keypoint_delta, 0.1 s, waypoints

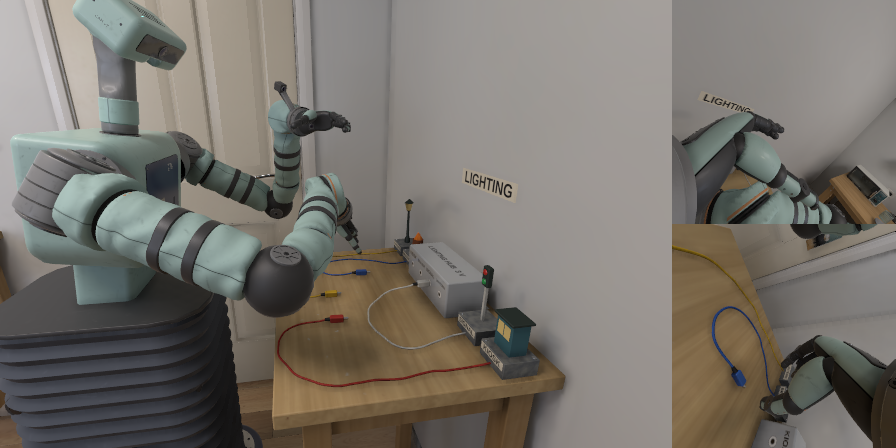R 45 311 776, 49 87 6, -4 -5 100, 31, tips 12 9 104, 13 69 105, 5 37 62. L -32 22 691, -5 14 -99, -100 0 5, 81, tips 13 10 103, 18 -89 104, 3 -89 105. Base. Camera 1248, -1 31 95, 100 2 0

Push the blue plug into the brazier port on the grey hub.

R490512511499500496500499505t500499500i500500500m500500500 L501500500499501500499500500 B500500500
